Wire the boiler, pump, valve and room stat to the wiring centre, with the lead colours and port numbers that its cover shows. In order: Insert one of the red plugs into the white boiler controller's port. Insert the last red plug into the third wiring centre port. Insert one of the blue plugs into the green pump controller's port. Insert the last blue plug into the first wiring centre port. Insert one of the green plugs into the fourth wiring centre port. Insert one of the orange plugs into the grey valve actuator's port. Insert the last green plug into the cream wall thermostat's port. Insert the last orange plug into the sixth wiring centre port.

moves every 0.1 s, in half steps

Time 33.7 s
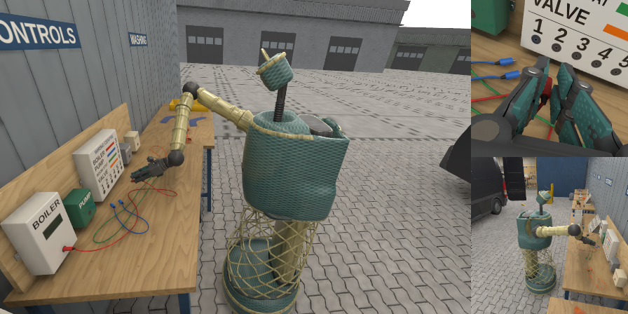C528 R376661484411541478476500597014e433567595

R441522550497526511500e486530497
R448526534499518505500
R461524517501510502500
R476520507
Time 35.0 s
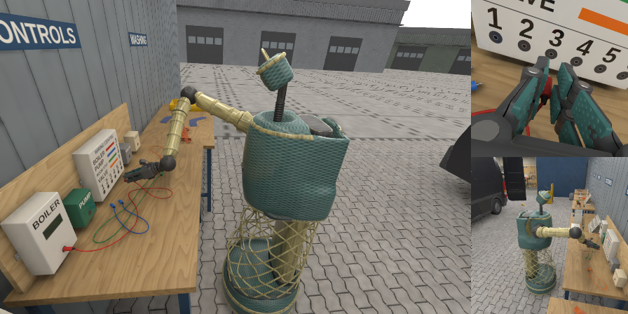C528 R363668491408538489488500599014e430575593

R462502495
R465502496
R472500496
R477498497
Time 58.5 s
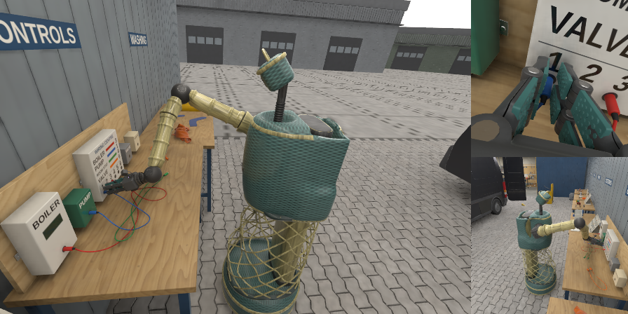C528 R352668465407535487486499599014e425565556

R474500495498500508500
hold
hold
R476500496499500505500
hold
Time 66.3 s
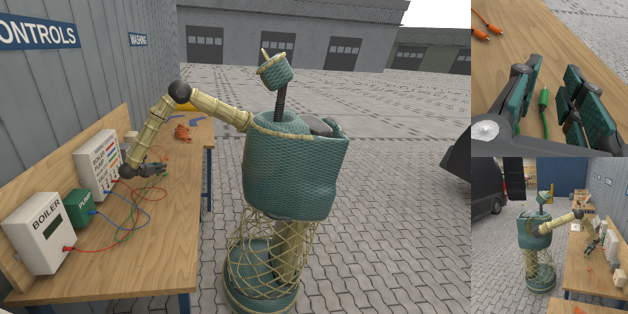C528 R396671527544537582588500453030e434555517

R511526507
R510534505500498500500
R507534503500498500500
R503528501
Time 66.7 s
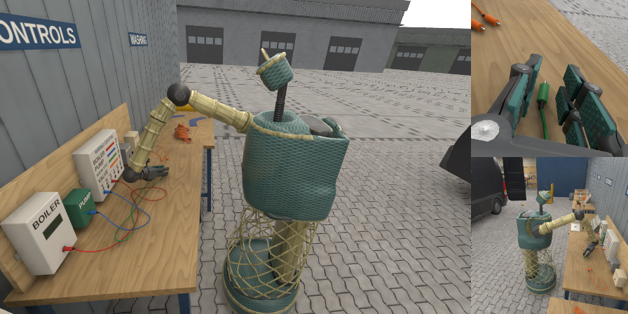C528 R398677528542537583589500454030e432558517

R501518502
R501512502
R500506500
hold
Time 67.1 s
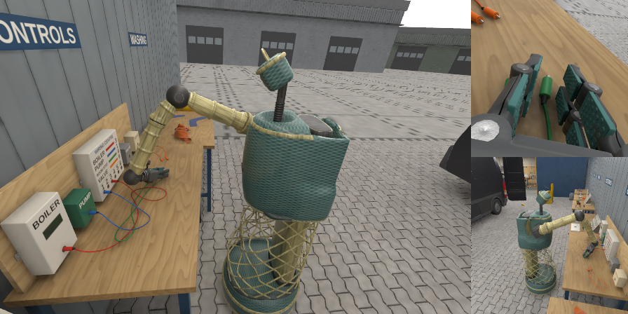C528 R398681528542537583589500455030e431560516

hold
R500500500500500500470
hold
hold
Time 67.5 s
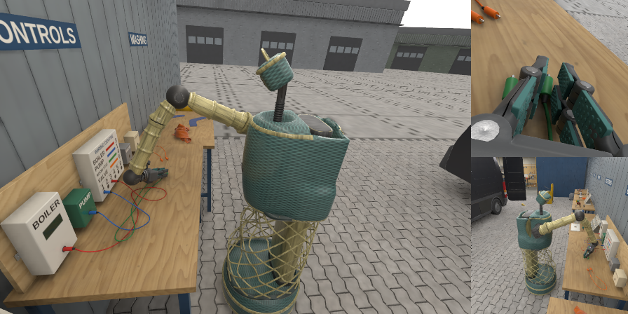C528 R398681528542537583589500455014e431560516

hold
hold
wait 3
R502484499
R501468497500498500500
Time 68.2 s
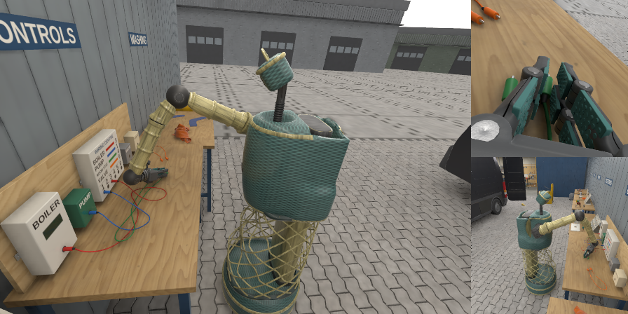C528 R398680528542537583589500455014e432559516

R497456495498488501500
R496452493498476501500
R494456490497468502500
R491464489497464502500
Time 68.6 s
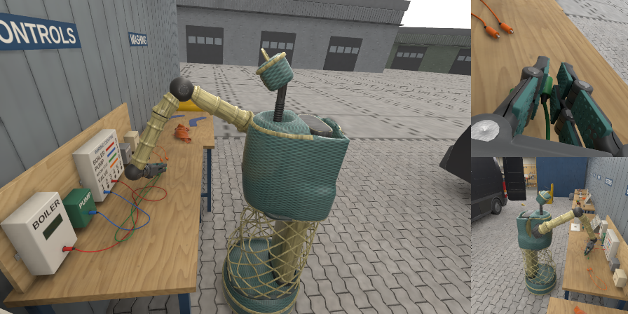C528 R397671527528539588595500469014e438549514

R488470488494464501500
R488472488494464501500
R486476488493464500500e529458501
R485480483493462500500e527462502
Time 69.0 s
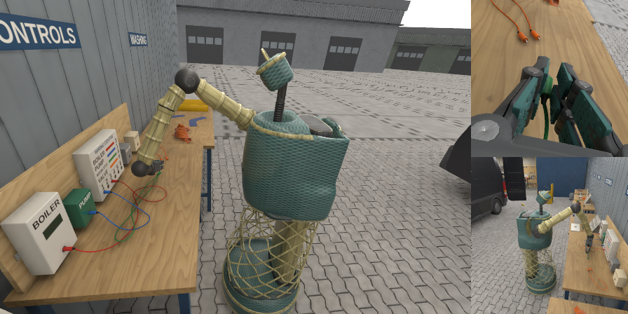C528 R395665525506543590600500493014e445539512

R483484484495462499500e526466501
R483488484496464500500
R483490484496464500500
R483490484495464499500
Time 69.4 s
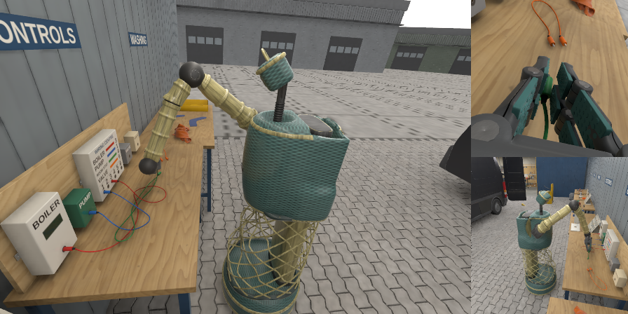C528 R390662521478547586597500525014e451532512

R483492484496462498500
R482494485497462499500
R483498484497464499500e501486537
R483498484500464500500e492488549
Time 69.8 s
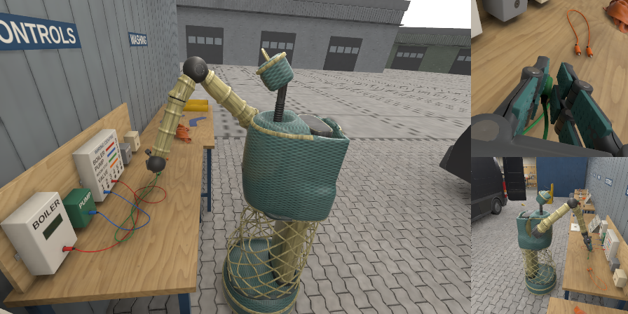C528 R387661518458548577588500548014e454527515

R481498488500462500500
R481498484500462500500
R484498482501464502500
R483500484502464503500
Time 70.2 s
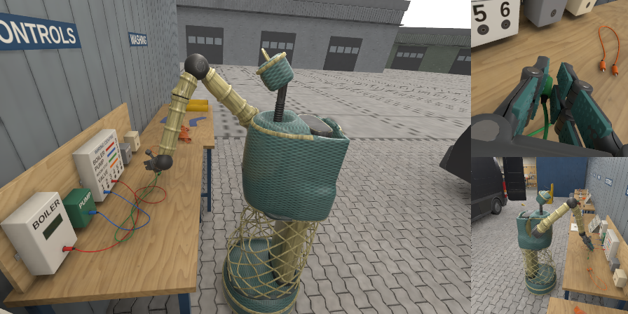C528 R383660514439549562571500570014e455525519

R480502486502462503500e489498544
R482500485502462503500e479502562
R482502485500462504500
R480502482501462506500
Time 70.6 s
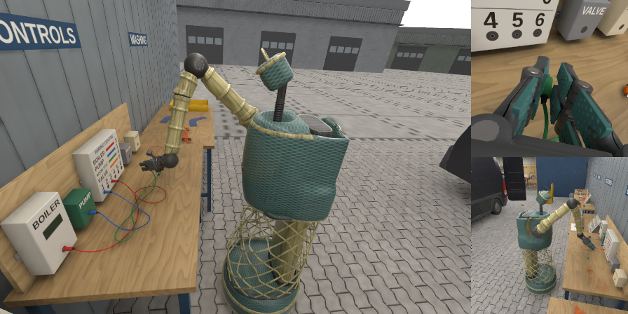C528 R379661511422546543549500587014e453524527

R481504481503464505500e485508537
R479506485503464505500e469520580
R478508490501464506500e456536616
R473508491500462507500e454546628
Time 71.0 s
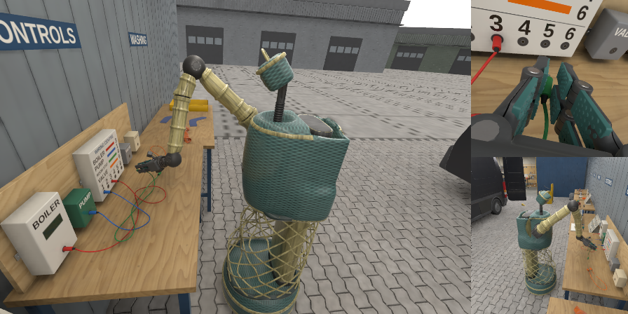C528 R375662507412542521523499597014e447529542

R472510484500462507500e461548617
R472512484500466507500e473540587
R473516491500470504500e484530554
R474516495499476503500
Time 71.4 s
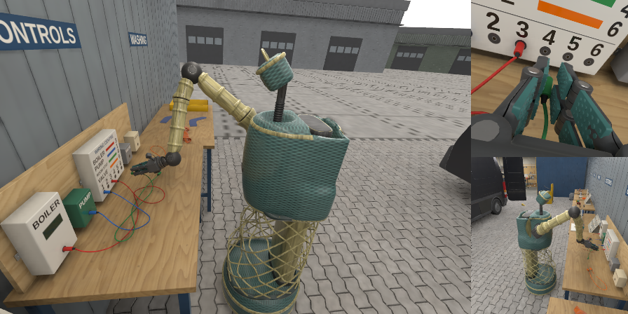C528 R369664504408538497497500600014e441537561

R477516497500486500500
R480514498500496500500
R489508497
hold
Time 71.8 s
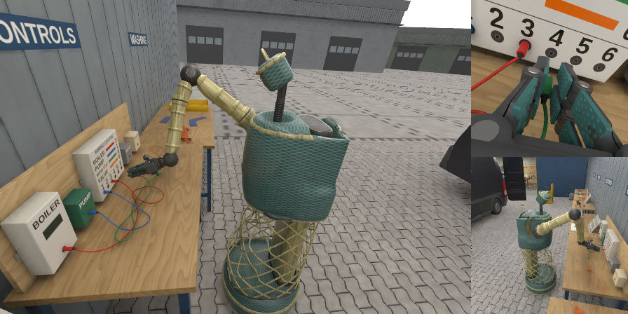C528 R364668503408537489488500599014e439541563

hold
hold
R489502497
R479502496
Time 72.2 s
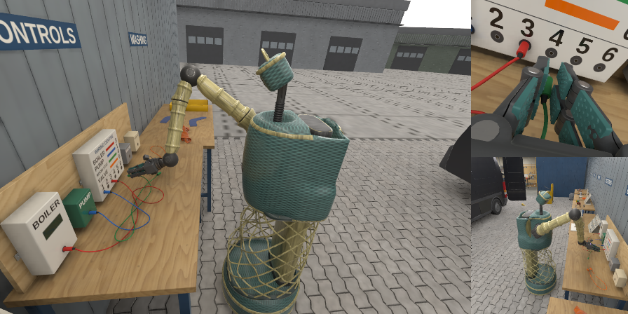C528 R364668503408537489488500599014e439541563

R469502495500498500500e495506496
R464502494e494506494
R466502495
R472500496
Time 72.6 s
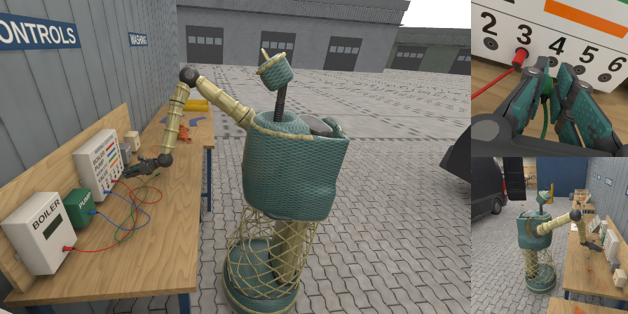C528 R357668502408537488487500599014e437543562

R477498497499500498500
R480498498
R485500498
R487500498
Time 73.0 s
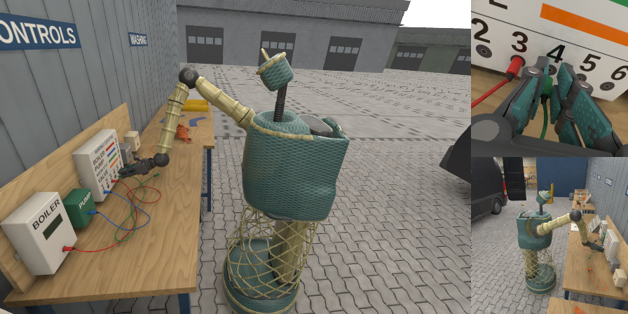C528 R352668501408538488487500599014e437544562

R490500499
R492498498
R491498501e500498493
R490500499
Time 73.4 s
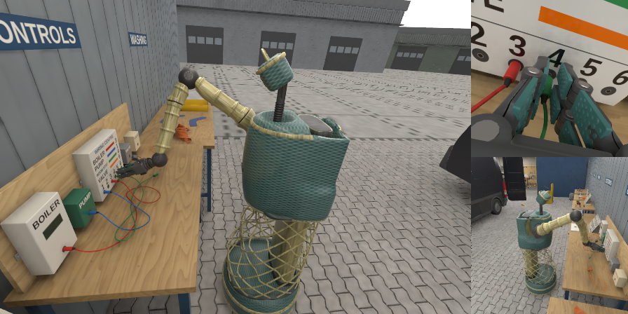C528 R349668501408538488487501599014e436544562

R489500497501500502500
R486500499
R479500496499500503500
R475502494499500505500
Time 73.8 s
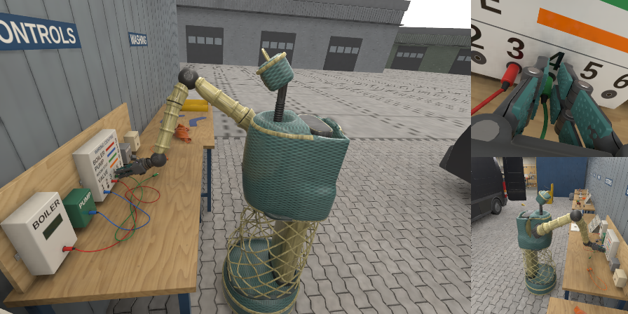C528 R348668501408538488487500599014e436545561

R474502495
R476500496
hold
R476502496
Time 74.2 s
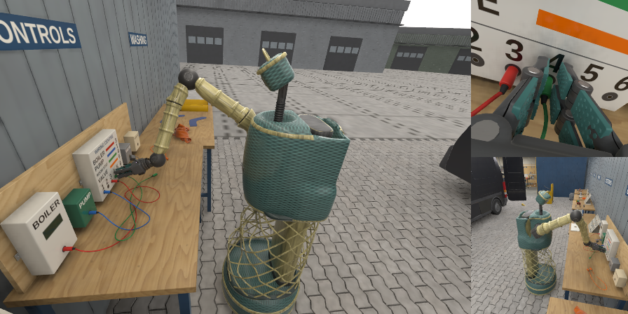C528 R347668501408538488488500599014e436545561

hold
hold
R484500496
R489500497499498503500
R495500499
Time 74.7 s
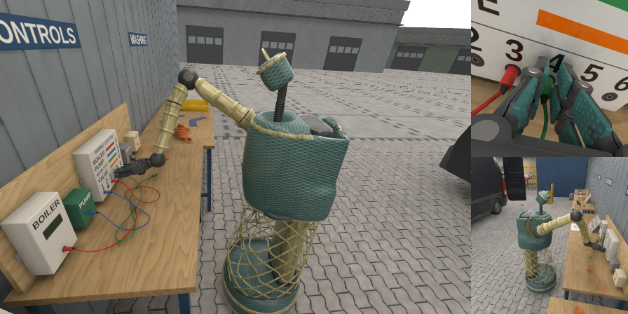C528 R347668501408538488487500599014e436545561

R499500498500500500500
R502498499
hold
R503500501
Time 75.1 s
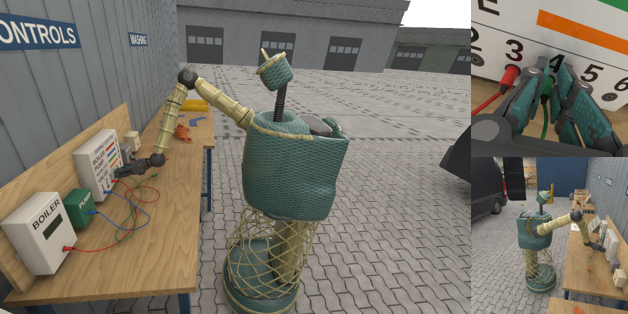C528 R347668501408538489487500599014e436545561

hold
hold
R503498501499500498516
hold
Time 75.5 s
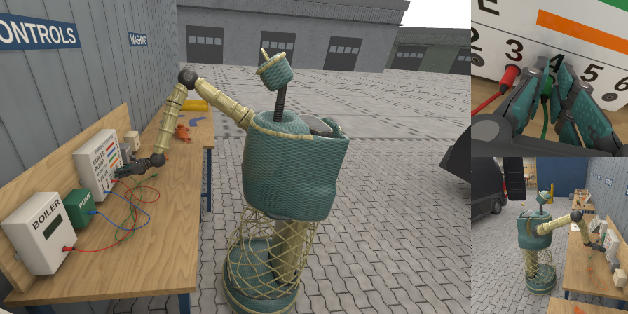C528 R347668501408538488487500599014e436545562

R502498499
hold
hold
hold
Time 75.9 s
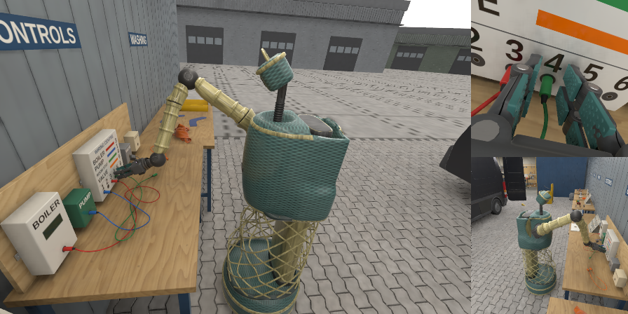C528 R347668501408538488487500599030e436545562

R502500499
Re501498490
hold
hold
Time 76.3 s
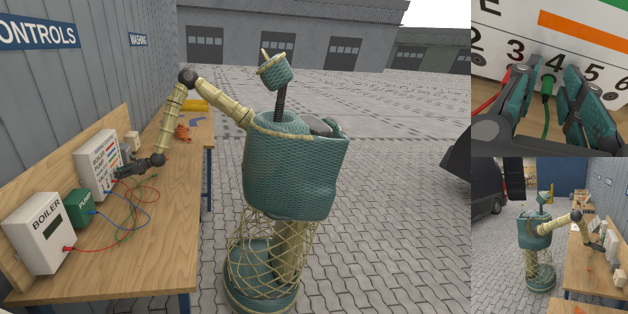C528 R347668501408538488487500599030e436545561

R514490503
R527480509500498500500
R543470521502490499500
R550466533501480495500
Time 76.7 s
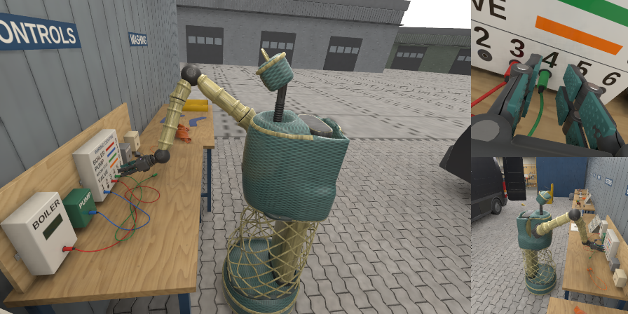C528 R354664504409539483482500598030e439540566

R543470544503472489500e547464598
R533478548503468486500e550472605
R525486546505466485500e550482605
R520490544509466483500e548492602
